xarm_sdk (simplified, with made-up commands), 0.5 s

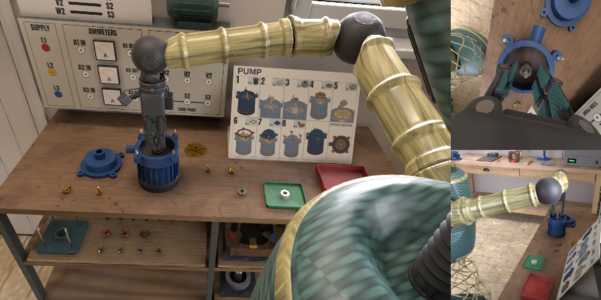R 709 115 160, 0 0 -100, 95 -30 0, 40. Base. Camera -17 257 693, 71 -35 -62, -38 -92 7
arm.set_servo_cartesian([709.1, 115.4, 159.8, -179.9, -0.1, 72.6])
arm.set_gripper_position(305)
base.move(0.0, 0.0, 0.0)

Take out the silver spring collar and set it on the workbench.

arm.set_servo_cartesian([709.5, 115.9, 139.3, -179.9, -0.1, 72.6])
base.move(0.1, 0.0, 0.0)
